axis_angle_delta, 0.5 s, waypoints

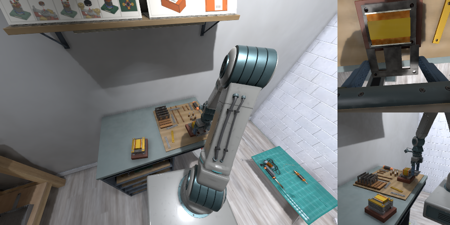R 397 -161 91, 0 0 -100, 13 -99 0, 96. Base. Camera 3 136 749, 67 -11 -73, -17 -99 0

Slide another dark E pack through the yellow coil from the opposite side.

position: 0.7 0.1 -1.5; rotation: 0.56 0.83 -0.08 0.1; gripper: 9.4
